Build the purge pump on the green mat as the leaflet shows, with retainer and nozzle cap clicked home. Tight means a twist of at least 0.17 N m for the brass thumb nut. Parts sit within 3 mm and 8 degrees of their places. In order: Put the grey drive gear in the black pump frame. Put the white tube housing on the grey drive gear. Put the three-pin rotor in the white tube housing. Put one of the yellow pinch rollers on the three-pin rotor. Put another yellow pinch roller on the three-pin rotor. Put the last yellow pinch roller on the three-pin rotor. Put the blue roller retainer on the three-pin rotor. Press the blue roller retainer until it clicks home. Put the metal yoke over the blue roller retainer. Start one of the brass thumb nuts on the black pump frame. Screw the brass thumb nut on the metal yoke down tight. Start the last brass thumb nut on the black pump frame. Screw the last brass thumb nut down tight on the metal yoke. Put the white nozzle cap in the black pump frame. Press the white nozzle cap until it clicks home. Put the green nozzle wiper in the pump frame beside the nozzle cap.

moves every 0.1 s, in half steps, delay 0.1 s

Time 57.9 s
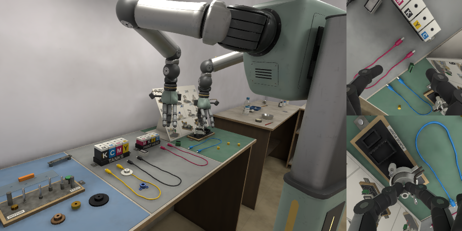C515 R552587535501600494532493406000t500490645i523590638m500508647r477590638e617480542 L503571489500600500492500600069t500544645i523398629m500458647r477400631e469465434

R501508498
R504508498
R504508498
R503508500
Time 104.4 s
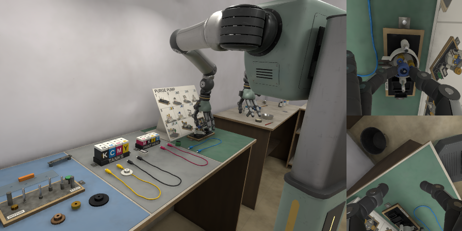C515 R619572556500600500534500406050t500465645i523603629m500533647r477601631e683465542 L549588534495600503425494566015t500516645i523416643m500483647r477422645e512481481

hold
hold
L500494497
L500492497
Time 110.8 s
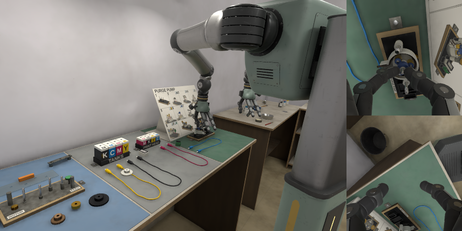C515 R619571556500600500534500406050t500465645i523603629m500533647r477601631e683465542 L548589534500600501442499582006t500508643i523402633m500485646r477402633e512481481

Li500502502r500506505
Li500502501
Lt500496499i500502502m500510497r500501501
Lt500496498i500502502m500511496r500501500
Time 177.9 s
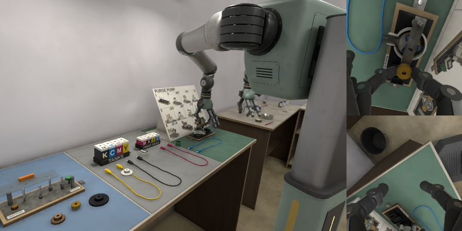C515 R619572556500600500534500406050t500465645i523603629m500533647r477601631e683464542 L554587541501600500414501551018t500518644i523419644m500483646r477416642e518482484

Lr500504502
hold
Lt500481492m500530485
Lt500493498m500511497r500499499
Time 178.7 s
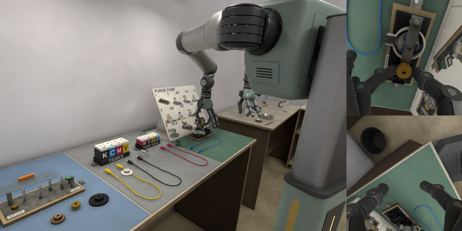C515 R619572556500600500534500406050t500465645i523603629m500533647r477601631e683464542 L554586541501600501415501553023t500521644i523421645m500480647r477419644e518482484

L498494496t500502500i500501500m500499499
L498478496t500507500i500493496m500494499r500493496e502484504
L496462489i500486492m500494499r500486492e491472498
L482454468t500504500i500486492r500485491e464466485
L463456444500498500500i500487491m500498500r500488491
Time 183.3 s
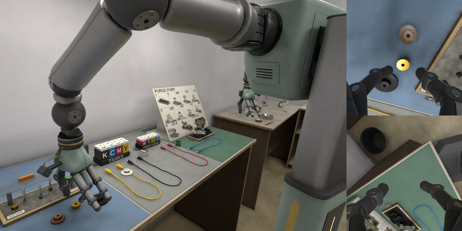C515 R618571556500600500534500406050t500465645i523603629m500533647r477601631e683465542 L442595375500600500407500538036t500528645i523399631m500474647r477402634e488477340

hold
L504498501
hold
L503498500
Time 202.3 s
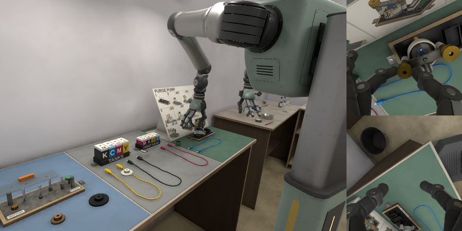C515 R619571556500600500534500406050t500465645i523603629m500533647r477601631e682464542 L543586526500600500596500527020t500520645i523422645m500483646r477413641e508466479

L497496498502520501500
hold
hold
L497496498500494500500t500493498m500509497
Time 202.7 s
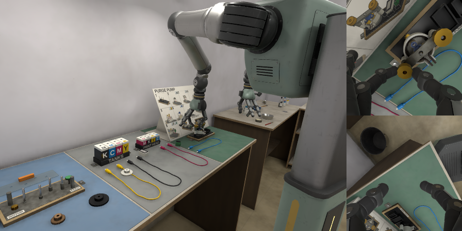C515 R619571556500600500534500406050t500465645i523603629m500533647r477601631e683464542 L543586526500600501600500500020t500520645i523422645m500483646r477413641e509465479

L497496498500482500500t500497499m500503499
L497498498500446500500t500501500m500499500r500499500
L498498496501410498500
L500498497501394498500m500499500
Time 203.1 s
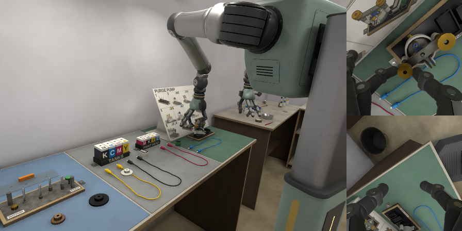C515 R619571556500600500534500406050t500465645i523603629m500533647r477601631e683464542 L542586526500600500598500518021t500521645i523422645m500483647r477413641e508467479

L498498499501392498500t500501500m500499500
L498498499498394499500t500502500m500497500r500501501
L500500497498396499500t500503500m500497500r500500501
L502500497500394500500e495532496
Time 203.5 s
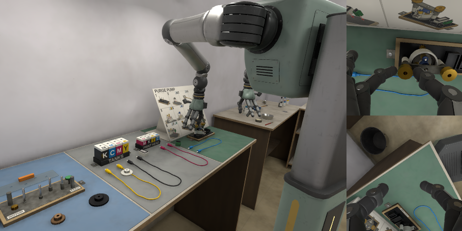C515 R619572556500600500534500406050t500465645i523603629m500533647r477601631e683464542 L542586526500600500547500588026t500524646i523422645m500480647r477413641e503476476

L502498497501394498500t500501499i500490495m500498500r500494496
L501498496501394498500t500500499i500486492r500490493
L498498496498392499500i500482489r500492494
L500500497498394499500t500499500i500485489r500490492e501524498
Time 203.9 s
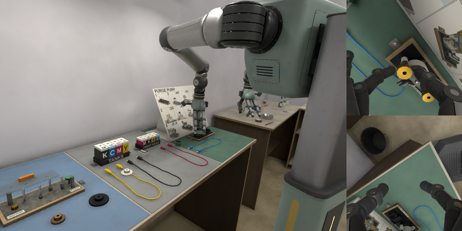C515 R619572556500600500534500406050t500465645i523603629m500533647r477601631e683464542 L542586526500600500478500598029t500525645i523414642m500478647r477409638e501481475

L501500498501394498500i500490492
L500498497501394498500r500493494e500514500
L501498496498392499500i500498498r500496496e503508500
L500498497498392499500i500495495e503502500
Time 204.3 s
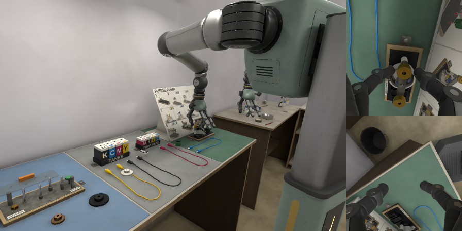C515 R619572556500600500534500406050t500465645i523603629m500533647r477601631e683464542 L542586526501600500410500543029t500524645i523403634m500478647r477400631e500486474

L500498497500394500500r500497497e501502498
L500498497500394500500r500498498e503498502
L500498497501394498500e500504500
L500498497501394498500e500500500
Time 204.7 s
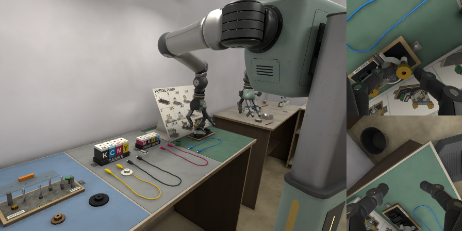C515 R619572556500600500534500406050t500465645i523603629m500533647r477601631e683464542 L542586526500600500406500465029t500524645i523402634m500478647r477401633e500486474

L500498497500394497500e502500501
L500498497498394499500r500497498e503500500
L500498497498394499500e505502504
L500498497500394500500r500496496e505500504
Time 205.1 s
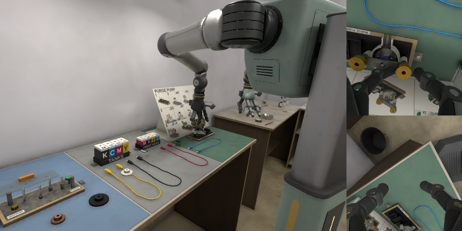C515 R619571556500600500534500406050t500465645i523603629m500533647r477601631e683464542 L542586526501600500452501412029t500524645i523402633m500478647r477402633e500486474

L500498497501400498500r500497497e500502500
L500498497501438498500
hold
hold
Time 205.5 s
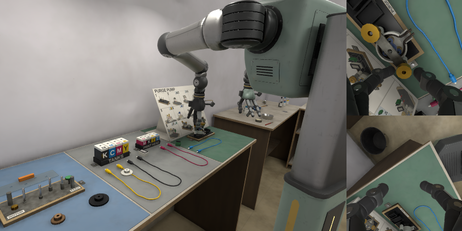C515 R619571556500600500534500406050t500465645i523603629m500533647r477601631e683464542 L542586526501600501518500402029t500524645i523402633m500478647r477398629e500487473

hold
L500498497500504500500t500496500m500504500
L500498497500510500500t500495500m500505500
L500498497500516500500t500495500m500505500
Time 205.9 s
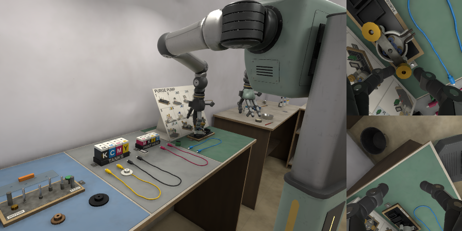C515 R619572556500600500534500406050t500465645i523603629m500533647r477601631e683464542 L542586526501600501517500401027t500523645i523402633m500478647r477398629e500487473

L500498497500528500500t500497499i500496496m500505498r500501501
L500498497502558501500t500495498i500498498m500509496r500504504
L500498497502588501500t500493497i500502501m500513495r500506505e507474508
L498498496500602500500i500504503r500506505
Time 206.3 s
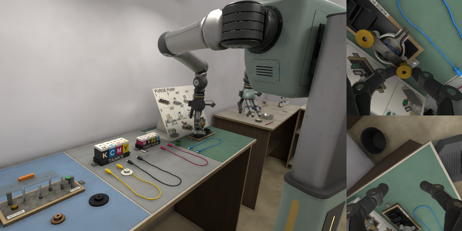C515 R619572556500600500534500406050t500465645i523603629m500533647r477601631e683464542 L542586527500600501482501402021t500520645i523403634m500482646r477399631e500483474

L498496496499604502500t500492498i500504503m500513496r500506505
L498496496502604501500i500502502r500506505e511468511
L498498496502604501500i500501501r500507505
L498498496502604501500
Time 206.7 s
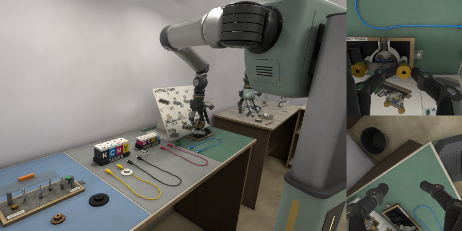C515 R619571556500600500534500406050t500465645i523603629m500533647r477601631e683464542 L542586527501600500418501443020t500519645i523410639m500481647r477407637e502476476

L498498496502604501500
L498498496499604502500i500501501r500503502e519466512
L498496496500606503500r500504502
L498496496500606503500
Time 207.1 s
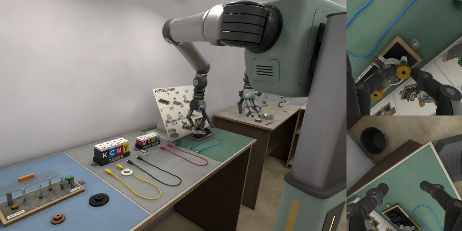C515 R619572556500600500534500406050t500465645i523603629m500533647r477601631e683464542 L542586527501600500400501509020t500519645i523411640m500481647r477411640e505471477

L498498496499604502500
L498498496500604500500t500493497r500504502e514486505
L496496495502604501500e506498502
L496496495502604501500r500504502e502500501
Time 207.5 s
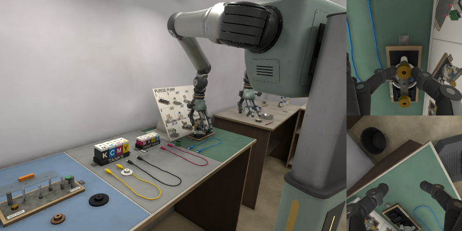C515 R619572556500600500534500406050t500465645i523603629m500533647r477601631e683464542 L543586527501600500437501578020t500519645i523411640m500482647r477416642e508466479

L495498496502606501500e503502502
L497498498500604503500r500503501e503504502
L497496498500604503500e503504502
L497498498502604501500e502502501
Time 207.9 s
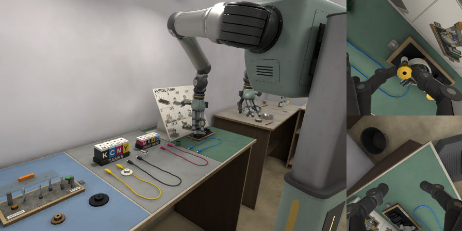C515 R619572556500600500534500406050t500465645i523603629m500533647r477601631e683464542 L543586526500600500521500598020t500520645i523411640m500483646r477420644e508466479

L497498498502604501500t500491497m500511496r500502501e502506501
L497496498502606501500e502502501
L497496498502604501500e500500500
L497498498500604503500e502504501
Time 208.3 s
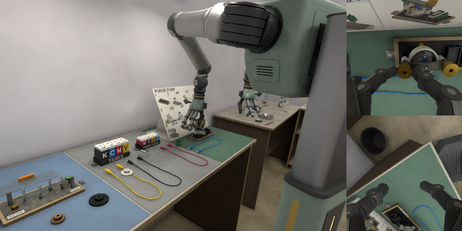C515 R619571556500600500534500406050t500465645i523603629m500533647r477601631e682464542 L543586526501600500584499554020t500520645i523411640m500483646r477422645e508465479

L497496498500598503500e502504501
L497496498500560500500
hold
hold
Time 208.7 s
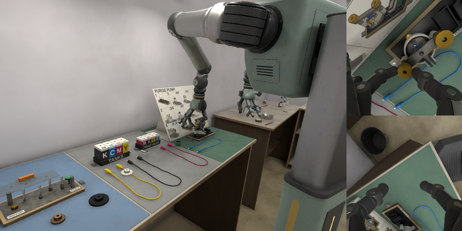C515 R619571556500600500534500406050t500465645i523603629m500533647r477601631e683464542 L543586526501600500600499500020t500520645i523411640m500483646r477423645e508465479

hold
L497496498502494501500t500496498m500505498
L497496498502482501500t500501500m500501500
L498498496500446500500m500499500
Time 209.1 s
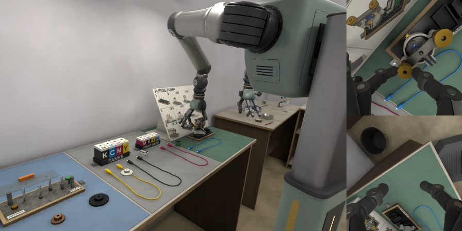C515 R619572556500600500534500406050t500465645i523603629m500533647r477601631e683464542 L543586526500600500600500501020t500521645i523411640m500483646r477423645e508465479

L500498497500412497500
L498498499501396498500t500500499m500498500
L498500499500394500500t500501500
L501500496498394499500t500503500m500497500e492530497
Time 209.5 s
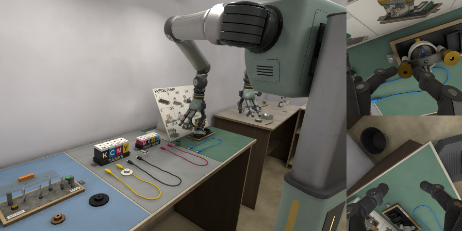C515 R619571556500600500534500406050t500465645i523603629m500533647r477601631e683464542 L542586526500600500578500563024t500523645i523411640m500481647r477423645e504473477

L501498496500394497500
L501498498501394498500
L500498497500394500500t500500499i500494496m500498500r500489495
L500498497500394500500t500499500i500490493r500484491
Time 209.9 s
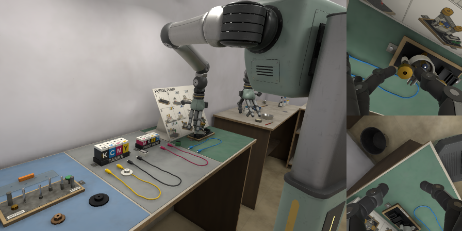C515 R619572556500600500534500406050t500465645i523603629m500533647r477601631e683464542 L542586526501600500518500598028t500525645i523411640m500479647r477423645e502477476

L500498497500394500500i500490492r500486492
L501500496500394497500i500492493r500489492
L501500496500392497500i500493494r500490492e496524495
L500498497500394500500i500493494r500492493e501508498
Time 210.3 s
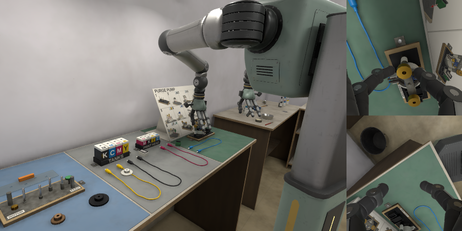C515 R619572556500600500534500406050t500465645i523603629m500533647r477601631e683464542 L542586526501600500442500581029t500524645i523404635m500478647r477406637e500485474

L500498497500394500500i500496496r500494495e505502504
L501498498500394497500i500498498e503500502
L500498497500394497500e502504501
L500498497500392500500e505500504
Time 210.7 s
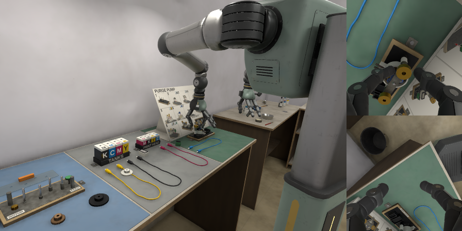C515 R619571556500600500534500406050t500465645i523603629m500533647r477601631e683464542 L542586526501600500401501515029t500524645i523399630m500478647r477398630e500486474

L500498497500394500500e505502504
L500496497501394498500e502500501
L498498496500396497500e502504501
L500500497500394497500e503502502
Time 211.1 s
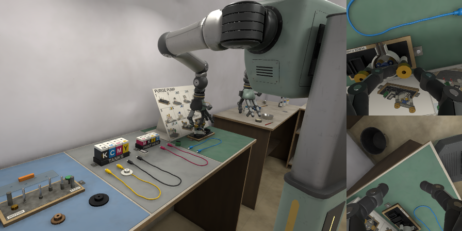C515 R619571556500600500534500406050t500465645i523603629m500533647r477601631e683464542 L542585526500600501421501438029t500524645i523398630m500478647r477398629e500486474

L500500497500394500500e503504500
L500498497500394500500e505498504
L500498497501400498500e500498500
L500498497501438498500
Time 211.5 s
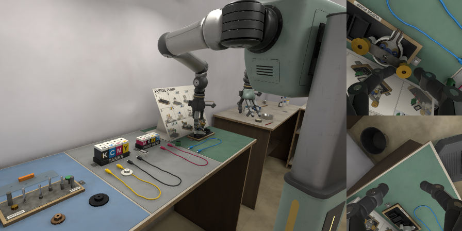C515 R619571556500600500534500406050t500465645i523603629m500533647r477601631e683464542 L542586526500600500490500400029t500524645i523398630m500478647r477398629e500486474

hold
hold
hold
L500498497500506500500t500496500m500504500
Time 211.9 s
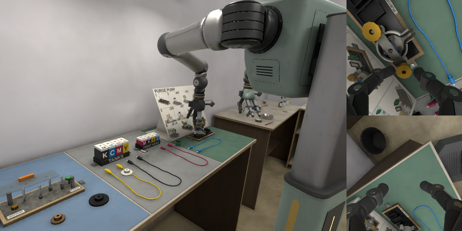C515 R619571556500600500534500406050t500465645i523603629m500533647r477601631e683464542 L542586526500600501518501402029t500524645i523398630m500478647r477398629e500486473

L500498497500510500500t500495500m500505500
L500498497500516500500t500495500m500505500
L500498497500526500500t500497499m500504499
L500498497500556500500t500495498i500504504m500509497r500504504
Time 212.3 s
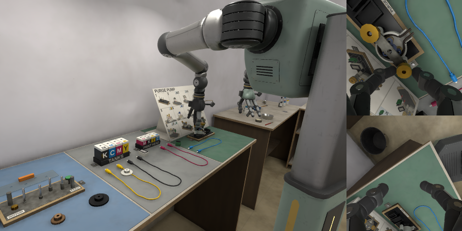C515 R619572556500600500534500406050t500465645i523603629m500533647r477601631e683464542 L542586527501600501508500400022t500520645i523398630m500481647r477398629e500486474

L501498496502588501500t500492497i500506505m500513495r500506505
L499498494502604501500i500506505r500506505e510470513
L498498496500604503500t500492497i500506505m500513495r500506505
L498498496499604502500i500506505r500506505
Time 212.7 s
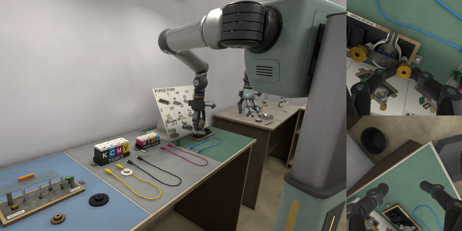C515 R619571556500600500534500406050t500465645i523603629m500533647r477601631e683464542 L542586527501600501446501416020t500519644i523403634m500482646r477403634e501480475

L498496496500606500500i500507505r500507505
L498496496502604501500e513466510
L498498496502604501500
L498496496499604502500i500503502r500504502
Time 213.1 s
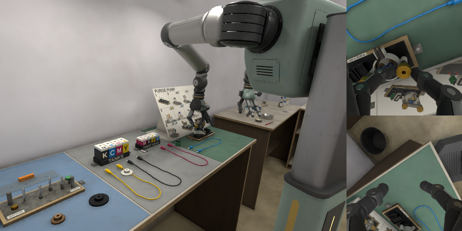C515 R619571556500600500534500406050t500465645i523603629m500533647r477601631e682464542 L542586527501600501402501480020t500519644i523411640m500482646r477411640e504473477

L498496496500606503500i500504502r500504502
L498496496502604501500r500504503e523466510
L498496496500604500500r500505503
L496496495500604503500i500504502r500503501e515486507
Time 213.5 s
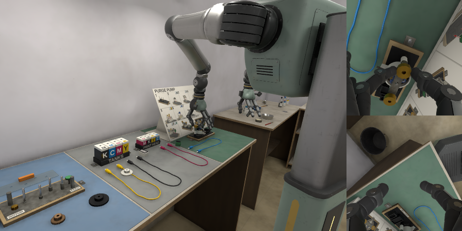C515 R619572556500600500534500406050t500465645i523603629m500533647r477601631e683464542 L543586527501600500412500547020t500519644i523415642m500482646r477414642e507468478

L496496495500606503500i500504502r500499499e503502502
L496498495502606501500i500504502r500500499
L495496496502604501500i500503501r500503501e500500500
L497496498500604503500e502508501
